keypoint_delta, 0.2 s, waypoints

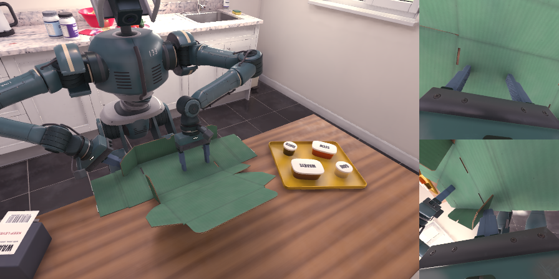R -274 577 606, 59 73 34, -72 67 -18, 0. L -29 606 648, 12 97 -21, -87 0 -49, 79. Base. Camera 1473, 2 61 79, 100 -3 0

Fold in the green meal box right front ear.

R534493497504497501497503500 L500509499495501502503499506 B500500500
